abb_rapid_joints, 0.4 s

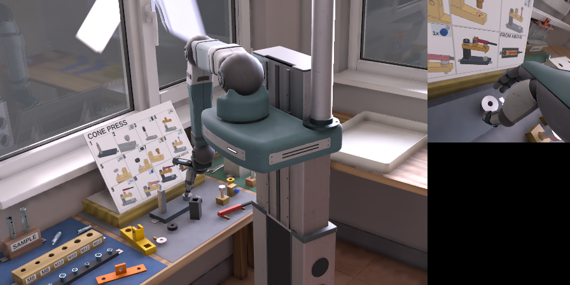R joints 101 86 94 -40 28, -6 -510 59, 26 -16 -95, -54 -84 -1, 51, tips 15 15 124, 24 78 125, 6 82 126. Torso joints 882. Base. Camera 823 1266 1070, -43 -81 -39, -87 49 -5
MoveAbsJ [100.7,86.2,93.5,-39.8,28.3], vmax, fine, tool0;
g_MoveTo 50.5;
Set_thumb [15.2,14.9,124.2];
Set_index [24.0,78.5,125.5];
Set_middle [6.3,82.3,126.0];
Set_torso [881.9];
Set_base [0.0,0.0,0.0];

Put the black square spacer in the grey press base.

MoveAbsJ [100.7,78.4,101.1,-39.4,28.2], vmax, fine, tool0;
g_MoveTo 48.4;
Set_thumb [15.3,15.0,124.2];
Set_index [24.0,78.3,125.5];
Set_middle [6.3,79.2,125.0];
